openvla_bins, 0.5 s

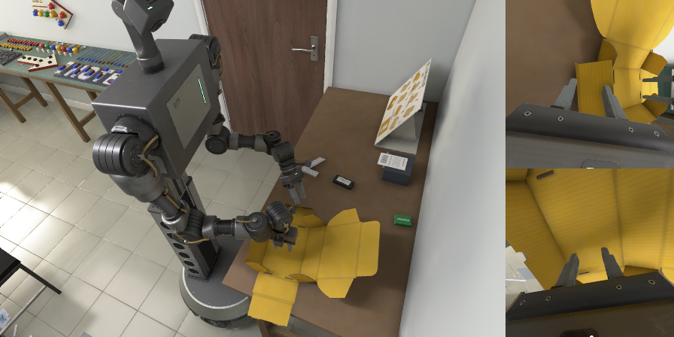R 114 294 1204, 13 68 73, 93 16 -32, 42. L 197 125 1324, 36 92 14, -56 34 -76, 47. Base. Camera 1944, -13 -67 -73

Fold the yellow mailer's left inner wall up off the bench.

128 128 128 128 128 128 98 132 138 135 155 120 108 110 128 128 128
